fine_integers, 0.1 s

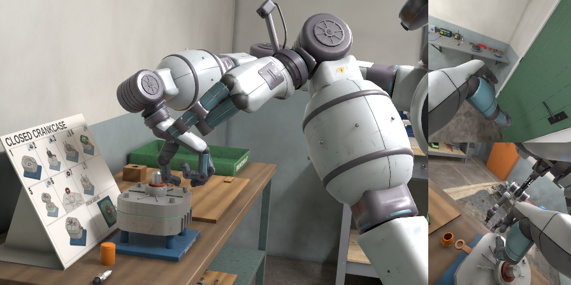R 672 30 994, 0 0 -100, -98 -21 0, 9, tips 24 37 134, 26 79 136, 9 55 93. L 532 589 1232, 79 5 -61, 9 -100 4, 68, tips 21 2 153, 21 -118 155, 9 -54 93. Base. Camera 272 1553 1380, 21 -96 -17, -97 -23 7
67207,3004,99391,-24417,19731,31,900,2417,3743,13351,2647,7912,13577,871,5453,9290,53193,58920,123158,-28085,-1475,-13890,6811,2117,245,15338,2109,-11821,15451,883,-5390,9289,0,0,0

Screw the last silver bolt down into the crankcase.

67236,2988,98782,-24418,19726,12,936,2424,3750,13351,2643,7923,13581,873,5468,9236,53190,58923,123162,-28084,-1475,-13892,6782,2117,153,15337,2115,-11784,15424,882,-5388,9297,4,4,0
